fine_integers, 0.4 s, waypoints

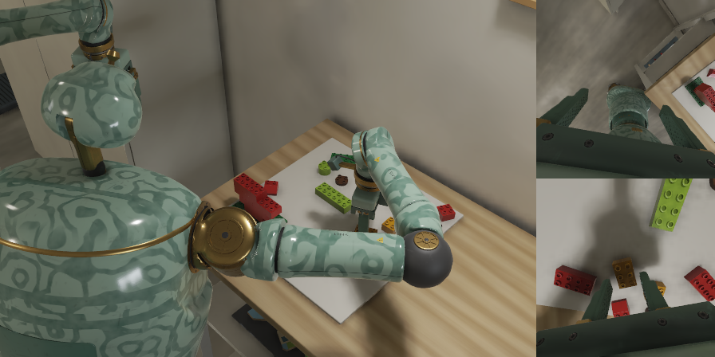R 430 -440 817, 0 0 -100, 99 -14 0, 43. L 467 134 1037, 0 0 -100, 0 -100 0, 110. Base. Camera -535 -511 1822, 71 21 -67, 25 -97 -4
42978,-44000,81708,23702,20575,30,4329,46712,13387,103679,31412,20,-13,11000,0,0,0

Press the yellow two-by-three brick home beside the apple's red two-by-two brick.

42952,-44002,81296,23607,20655,-25,4329,46740,13412,103646,31414,19,-7,11000,0,-7,-3
